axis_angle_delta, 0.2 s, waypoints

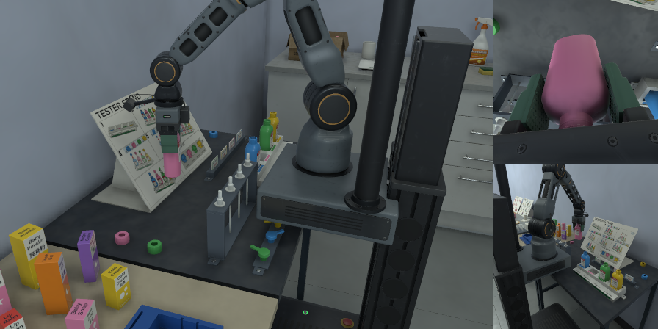R 426 136 200, 0 0 -100, 36 -93 0, 57. Base. Camera -46 993 609, 27 -86 -44, -95 -31 2

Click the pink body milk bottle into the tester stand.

position: -3.8 -4.3 1.2; rotation: -0.05 0.13 -0.99 3.5; gripper: 4.8
base: 0.0 0.0 0.0
